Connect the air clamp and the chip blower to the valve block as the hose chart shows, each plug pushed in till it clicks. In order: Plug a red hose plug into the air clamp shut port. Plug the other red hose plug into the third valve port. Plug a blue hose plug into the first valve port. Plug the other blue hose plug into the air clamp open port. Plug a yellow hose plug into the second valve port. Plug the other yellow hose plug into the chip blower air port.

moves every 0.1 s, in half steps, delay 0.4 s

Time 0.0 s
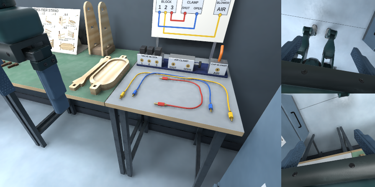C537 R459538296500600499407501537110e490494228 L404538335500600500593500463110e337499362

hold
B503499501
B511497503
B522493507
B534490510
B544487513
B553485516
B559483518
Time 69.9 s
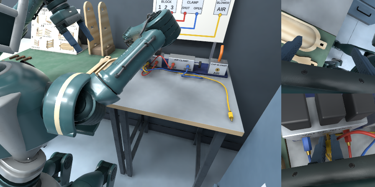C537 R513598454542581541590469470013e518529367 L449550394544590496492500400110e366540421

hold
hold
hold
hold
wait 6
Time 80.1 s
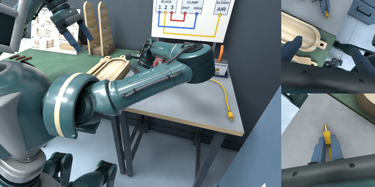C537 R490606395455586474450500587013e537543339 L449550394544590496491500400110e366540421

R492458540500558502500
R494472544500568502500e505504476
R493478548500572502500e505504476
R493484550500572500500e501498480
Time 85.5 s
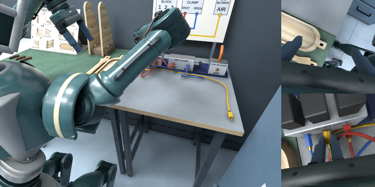C537 R512598453516587547595500468013e522527358 L449550393544590496491500400110e366540421

R503498512
R502500506
R500500500e509506490
R498500494e513510491
Re510508493
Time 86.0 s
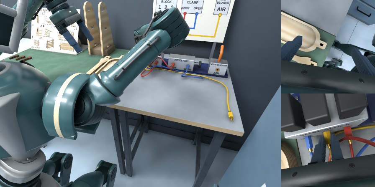C537 R513598453516587547595500468013e522527359 L449550394544590496491500400110e366540421

hold
hold
hold
R498500496498500500517
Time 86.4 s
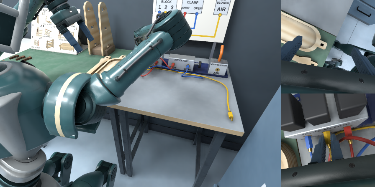C537 R513598453517585549595500468013e523528357 L449550394544590496492500400110e366541421

R498500498
hold
hold
R502500500
hold
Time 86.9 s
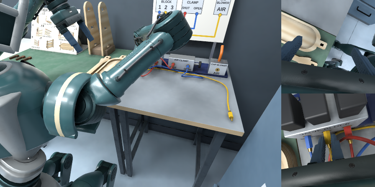C537 R512598453517586549595500468018e523528357 L449550394544590496491500400110e366540421

hold
R500500500
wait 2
R498484496
R499464486
R500436466
R507420446500502500530
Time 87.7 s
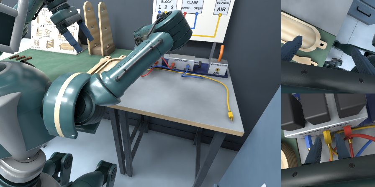C537 R513598453517586549595500468029e523528357 L449550394544590496491500400110e366540421

R520424425500508500500
R537442410500520500500
R547466412498538502500e518502427
R549480419498556502500e507496448
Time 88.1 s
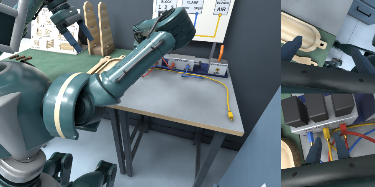C537 R513588448517586549595500468030e524526353 L449550394544590496491500400110e366540421

R550492427498568500500e494486468
R552496431498574500500e487480479
R556500433498576500500e487480489
R556502435498576502500e488482493
